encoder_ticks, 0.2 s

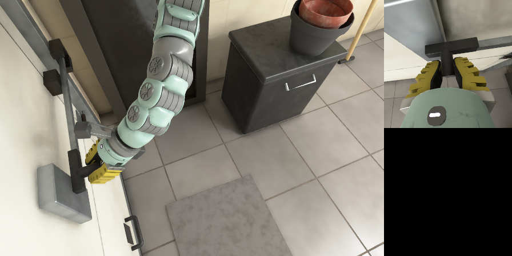R joints -120 4 10 14 -33 -18 90, 331 402 809, 54 54 -65, 71 -71 0, 20. Torso joints 722. Camera 61 491 1293, 20 -47 -86, -92 -39 0
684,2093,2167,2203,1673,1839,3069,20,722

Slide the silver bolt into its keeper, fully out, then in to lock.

698,2083,2170,2212,1683,1838,3061,8,722
